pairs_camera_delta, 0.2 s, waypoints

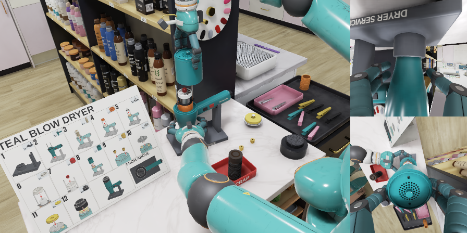R 41 -177 900, 7 79 61, -37 -55 75, 76, tips 0 -46 146, 12 47 147, -12 46 147. L 40 26 1040, -6 -29 96, -99 11 -3, 74, tips 0 46 145, 12 -45 147, -12 -45 147. Base. Camera 735, -8 -79 -60

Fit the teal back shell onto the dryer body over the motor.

R: position x=-13 y=+5 z=-4 rotation rx=-0.2 ry=-0.2 rz=+0.3 grip=-15 thumb thumb_x=+0 thumb_y=+16 thumb_z=-2 index index_x=+0 index_y=-14 index_z=-1 middle middle_x=+0 middle_y=-15 middle_z=-1 | L: position x=+0 y=+0 z=+0 grip=+1 thumb thumb_x=+0 thumb_y=+0 thumb_z=+0 index index_x=+0 index_y=+0 index_z=+0 middle middle_x=+0 middle_y=+0 middle_z=+0 | base forward=+0 left=+0 turn_left=+0.0
